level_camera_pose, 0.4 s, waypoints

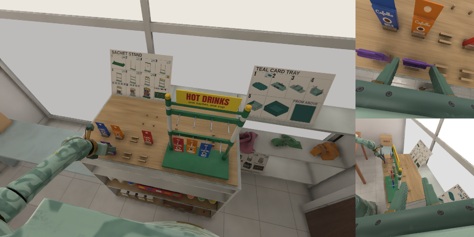R 467 189 279, -74 40 54, 40 -39 83, 31. L -345 689 395, 11 86 50, 98 0 -21, 64. Base. Head 12 50. Camera 774, 0 77 64, 100 0 0
R617547320426540554540461583031 L414672349511586550598500479064 B500500500 E500500

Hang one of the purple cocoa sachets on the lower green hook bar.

L414671349511586550598500479042 E498499
